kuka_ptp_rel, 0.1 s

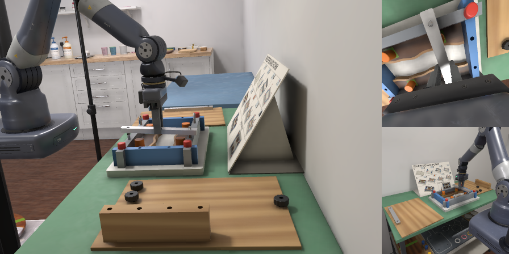R joints 12 42 86 -1 52 -12, 521 -107 100, 0 -1 -100, 0 -100 1, 23. Torso joints 509. Base. Camera 723 -1046 379, -11 95 -28, 99 10 -7

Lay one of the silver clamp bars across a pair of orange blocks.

PTP_REL {A1 0.10, A2 -0.50, A3 1.47, A4 0.01, A5 -2.39, A6 -0.09}
GRIP(0.4)
